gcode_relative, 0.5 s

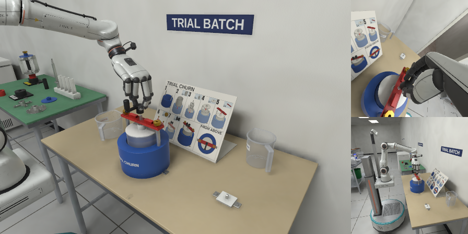R 521 -225 283, -6 0 -100, -1 -100 0, 20, tips 22 45 176, 33 86 178, 9 86 178, -14 60 80, -31 59 72. Base. Camera -45 -884 641, 69 58 -44, 63 -78 -3

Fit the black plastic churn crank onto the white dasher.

G91 G1 X1.5 Y0.9 Z-15.0 A0.0 B0.0 C-0.5 S4.6
